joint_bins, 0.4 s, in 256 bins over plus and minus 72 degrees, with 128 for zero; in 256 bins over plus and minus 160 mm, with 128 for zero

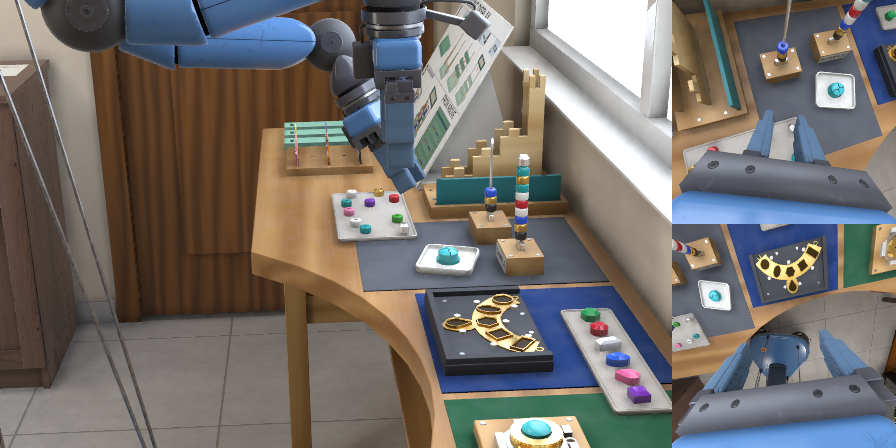R joints -24 30 76 0 -105 -172, 566 -2 228, 1 1 -100, 28 -96 0, 94. L joints 20 -2 88 17 -58 147, 516 314 83, 53 -7 -84, -13 -99 0, 30. Torso joints 830. Base. Camera 804 -1115 553, -25 90 -35, 97 26 -3

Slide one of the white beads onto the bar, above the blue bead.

128 128 128 128 128 128 255 135 112 138 135 130 113 82 128 128 128 128
